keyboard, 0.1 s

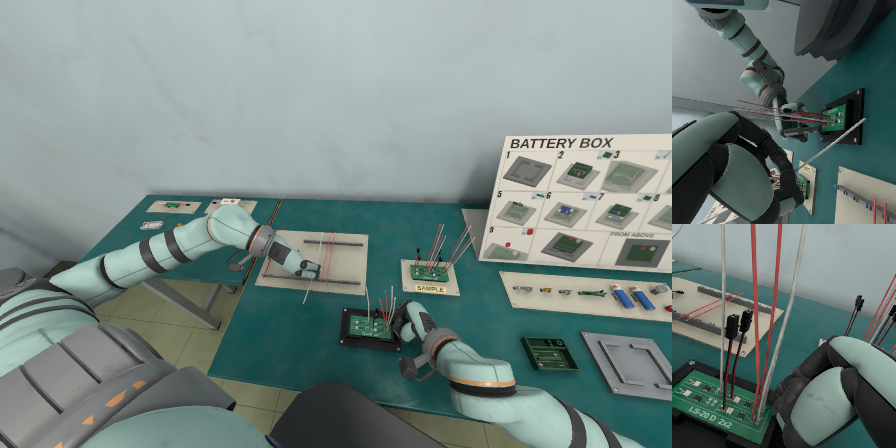R 75 507 164, -52 83 18, 21 -8 98, 0, tips 18 37 68, 14 42 105, 5 37 63. L -80 428 250, 56 80 20, -68 31 67, 0, tips 15 -33 90, 17 -43 91, 6 -37 55. Base. Head 29 39. Camera 533, -7 75 66, 100 9 0

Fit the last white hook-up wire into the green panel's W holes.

L> d6 r2 s10 i4 e3 l4
